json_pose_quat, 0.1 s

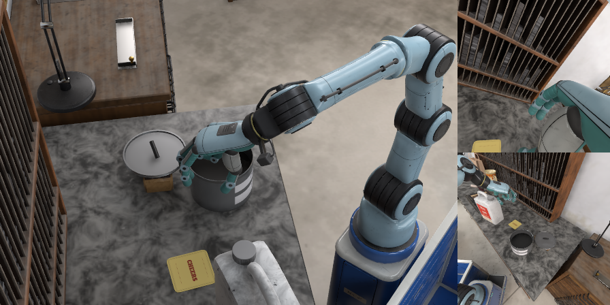R 474 520 287, 12 16 -98, 90 39 18, 59, tips 18 17 148, 28 94 149, 7 95 149, -12 48 79, -25 47 71. Camera -149 1245 1378, 42 -54 -72, -80 -60 -2
{"arm": {"position": [0.474, 0.520, 0.287], "rotation": [0.008, 0.541, 0.835, 0.103], "gripper": 0.059, "thumb": [0.018, 0.017, 0.148], "index": [0.028, 0.094, 0.149], "middle": [0.007, 0.095, 0.149], "ring": [-0.012, 0.048, 0.079], "little": [-0.025, 0.047, 0.071]}}

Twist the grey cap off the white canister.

{"arm": {"position": [0.405, 0.556, 0.309], "rotation": [0.003, 0.604, 0.795, 0.055], "gripper": 0.062, "thumb": [0.018, 0.016, 0.147], "index": [0.028, 0.095, 0.150]}}
